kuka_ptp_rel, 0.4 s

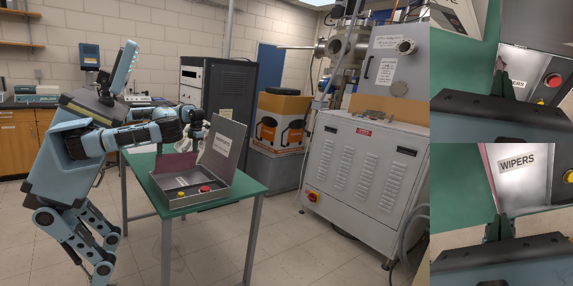R joints 129 10 -91 112 -78 87 -97, 353 25 156, 1 0 -100, 31 -95 1, 2. L joints 119 21 -84 82 -88 98 -102, 553 90 155, 1 0 -100, 28 -96 0, 2. Torso joints 418. Base. Camera 330 -1214 625, 24 92 -30, 97 -23 8

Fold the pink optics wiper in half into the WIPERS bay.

R: PTP_REL {A1 -4.18, A2 6.37, A3 -6.58, A4 4.28, A5 -7.09, A6 -4.58, A7 -2.45}
R: GRIP(5.5)
L: PTP_REL {A1 -4.56, A2 -6.65, A3 -2.79, A4 -6.86, A5 -3.96, A6 -5.07, A7 -0.49}
L: GRIP(0.0)
